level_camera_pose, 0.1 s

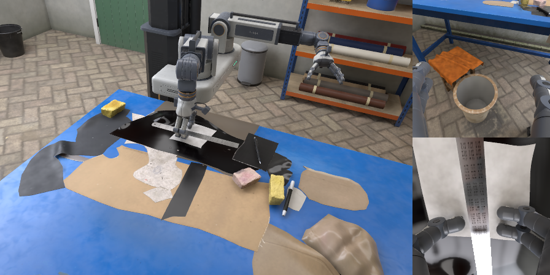R -33 683 904, 0 100 -1, -36 0 -93, 37, tips 0 -28 130, 12 26 131, -12 26 130. L 583 643 1305, -8 39 -92, -100 1 9, 126, tips 0 75 145, 12 -74 147, -12 -74 147. Camera 690, 3 61 79, 100 -6 0
R492671476500600499464500407037t500500500i500500500m500500500 L646661576492539408400501509126t500500500i500500500m500500500

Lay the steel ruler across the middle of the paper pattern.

R492666476502600498464499407036t500501499
